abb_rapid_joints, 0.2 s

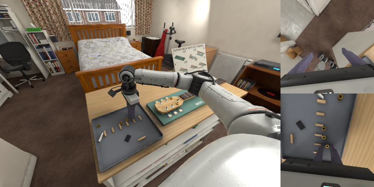R joints 75 41 -76 96 -101 96 -32, 486 -204 21, 0 0 -100, 100 -9 0, 26. L joints 121 59 -103 99 -72 101 -92, 439 322 202, 0 0 -100, 74 -68 0, 128. Torso joints 369. Base. Camera 142 -47 471, 66 -42 -62, -54 -84 0
T_ROB_R: MoveAbsJ [74.9,41.0,-75.5,95.7,-100.8,95.6,-32.1], vmax, fine, tool0;
T_ROB_R: g_MoveTo 25.9;
T_ROB_L: MoveAbsJ [120.8,59.0,-103.5,99.4,-72.2,100.6,-92.3], vmax, fine, tool0;
T_ROB_L: g_MoveTo 128.0;
Set_torso [369.4];
Set_base [0.0,0.0,0.0];

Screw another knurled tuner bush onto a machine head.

T_ROB_R: MoveAbsJ [74.7,41.0,-75.6,95.8,-101.0,95.3,-32.1], vmax, fine, tool0;
T_ROB_R: g_MoveTo 0.0;
